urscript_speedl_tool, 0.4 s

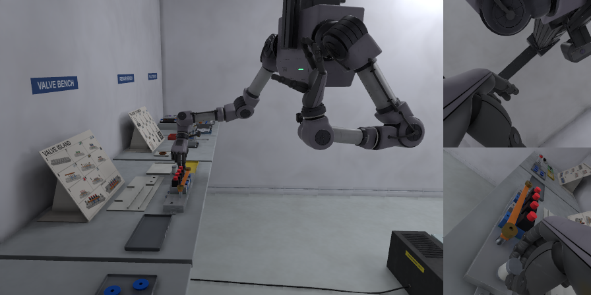R -188 473 1511, 1 100 2, -11 2 -99, 16, tips 14 31 124, 22 64 125, 5 60 124, -11 40 61, -27 38 55. L 182 -28 872, -78 -62 -4, -62 78 -4, 96, tips 15 12 123, 26 -105 124, 5 -106 125, -16 -106 122, -40 -102 103. Base. Camera 545, 0 24 97, 100 -1 0

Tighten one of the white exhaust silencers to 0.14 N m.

speedl(in_tool([0.002, -0.002, 0.000, 0.01, 0.01, 1.94]), a=5) # right
rq_move(251) # right
set_thumb([0.003, 0.001, 0.001]) # right
set_index([0.000, 0.000, 0.000]) # right
set_middle([0.000, 0.000, 0.000]) # right
set_ring([0.000, 0.003, -0.006]) # right
set_little([0.000, 0.003, -0.007]) # right
speedl(in_tool([0.000, 0.000, 0.000, 0.00, 0.00, 0.00]), a=5) # left
rq_move(0) # left
set_thumb([0.000, 0.000, 0.000]) # left
set_index([0.000, 0.000, 0.000]) # left
set_middle([0.000, 0.000, 0.000]) # left
set_ring([0.000, 0.000, 0.000]) # left
set_little([0.000, 0.000, 0.000]) # left
set_base([0.000, 0.000, 0.000])
